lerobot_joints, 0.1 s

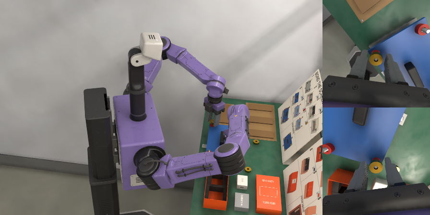R joints 117 25 71 101 85 94 -58, 457 -40 76, 0 0 -100, 99 16 0, 38. L joints 134 50 53 119 86 92 58, 430 189 77, 0 0 -100, 46 -89 0, 38. Torso joints 566. Base. Camera -98 -1337 1325, 14 79 -59, 98 -18 0
{"right_j1.pos": 117.1, "right_j2.pos": 24.6, "right_j3.pos": 70.8, "right_j4.pos": 101.2, "right_j5.pos": 84.5, "right_j6.pos": 94.5, "right_j7.pos": -57.7, "right_grip.pos": 41, "left_j1.pos": 133.6, "left_j2.pos": 49.9, "left_j3.pos": 53.3, "left_j4.pos": 119.1, "left_j5.pos": 85.9, "left_j6.pos": 91.6, "left_j7.pos": 57.7, "left_grip.pos": 41, "t1.pos": 565.9, "forward.pos": 0.0, "left.pos": 0.0, "turn_left.pos": 0.0}

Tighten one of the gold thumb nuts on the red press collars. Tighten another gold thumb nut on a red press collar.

{"right_j1.pos": 117.7, "right_j2.pos": 24.5, "right_j3.pos": 70.2, "right_j4.pos": 101.2, "right_j5.pos": 85.3, "right_j6.pos": 93.9, "right_j7.pos": -89.2, "right_grip.pos": 41, "left_j1.pos": 133.1, "left_j2.pos": 50.1, "left_j3.pos": 53.8, "left_j4.pos": 119.2, "left_j5.pos": 85.4, "left_j6.pos": 91.9, "left_j7.pos": 89.2, "left_grip.pos": 41, "t1.pos": 565.9, "forward.pos": 0.0, "left.pos": 0.0, "turn_left.pos": 0.0}
